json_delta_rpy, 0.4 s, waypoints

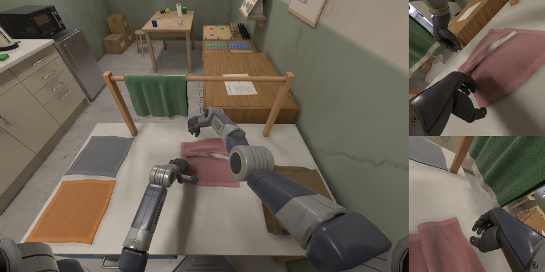R 704 53 894, 4 3 -100, 75 66 5, 11, tips 15 34 125, 21 60 125, 4 60 125, -13 61 122, -28 63 109. L 482 101 844, 2 0 -100, -98 21 -2, 45, tips 15 -17 125, 21 -77 125, 4 -77 125, -13 -78 121, -28 -80 109. Base. Head 0 48. Camera 113 1 1535, 67 0 -74, 0 -100 0

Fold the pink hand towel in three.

{"right": {"position": {"x": 0.3, "y": -0.2, "z": 0.7}, "thumb": {"thumb_x": 0.1, "thumb_y": -0.3, "thumb_z": 0.1}, "index": {"index_x": 0.0, "index_y": 0.2, "index_z": 0.0}, "middle": {"middle_x": 0.0, "middle_y": 0.3, "middle_z": -0.3}, "ring": {"ring_x": 0.0, "ring_y": -0.1, "ring_z": 0.0}, "little": {"little_x": 0.1, "little_y": 0.6, "little_z": 0.0}}, "left": {"position": {"x": -0.3, "y": 0.1, "z": 0.1}, "thumb": {"thumb_x": 0.1, "thumb_y": 0.0, "thumb_z": 0.0}, "index": {"index_x": 0.0, "index_y": 0.3, "index_z": 0.0}, "middle": {"middle_x": 0.0, "middle_y": 0.1, "middle_z": 0.0}, "ring": {"ring_x": 0.0, "ring_y": 0.2, "ring_z": 0.0}}, "base": {"forward": 0.0, "left": 0.1, "turn_left": 0.0}, "head": {"pan": 0.1, "tilt": 0.0}}
